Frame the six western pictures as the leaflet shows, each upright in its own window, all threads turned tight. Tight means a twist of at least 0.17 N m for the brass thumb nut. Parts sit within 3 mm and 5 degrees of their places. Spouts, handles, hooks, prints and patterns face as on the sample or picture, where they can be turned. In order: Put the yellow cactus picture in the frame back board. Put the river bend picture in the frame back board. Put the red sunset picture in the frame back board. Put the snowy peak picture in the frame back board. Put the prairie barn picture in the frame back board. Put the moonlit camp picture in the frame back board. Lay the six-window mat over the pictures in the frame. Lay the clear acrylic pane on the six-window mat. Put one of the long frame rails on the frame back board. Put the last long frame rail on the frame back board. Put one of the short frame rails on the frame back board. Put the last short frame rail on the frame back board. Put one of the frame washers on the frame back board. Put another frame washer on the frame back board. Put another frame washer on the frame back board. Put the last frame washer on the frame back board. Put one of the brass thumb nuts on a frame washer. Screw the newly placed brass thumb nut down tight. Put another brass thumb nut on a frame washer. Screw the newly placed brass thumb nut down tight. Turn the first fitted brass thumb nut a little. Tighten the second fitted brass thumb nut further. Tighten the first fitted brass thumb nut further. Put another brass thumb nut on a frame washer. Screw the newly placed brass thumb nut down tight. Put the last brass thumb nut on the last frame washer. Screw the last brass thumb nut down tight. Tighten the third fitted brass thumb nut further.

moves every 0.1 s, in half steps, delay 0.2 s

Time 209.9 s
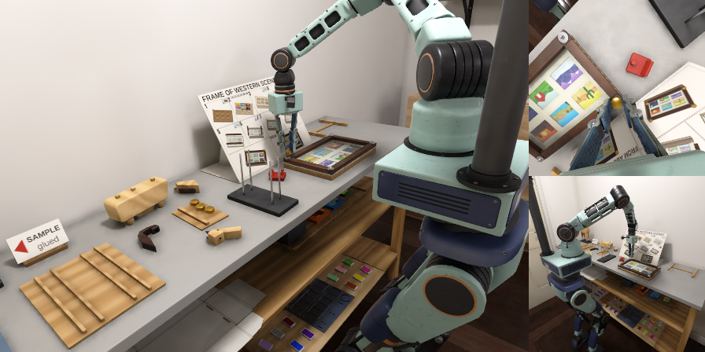C524 R516599528501600499409500459024e584483501

R500508500
R500508498
hold
R500502500
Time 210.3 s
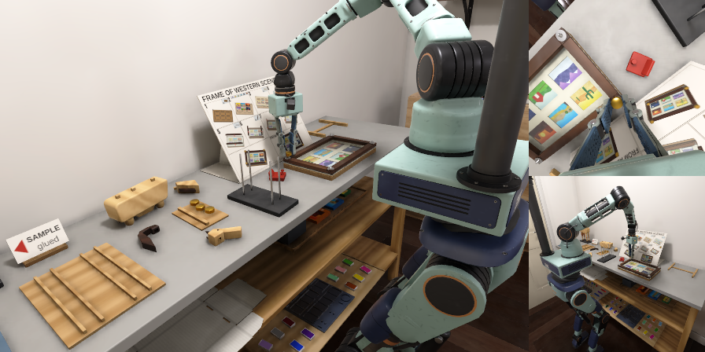C524 R516601528501600499409500459024e584484502

hold
hold
R500500500500536500500
R500500500500576500500
R498502500500600500500e479480486
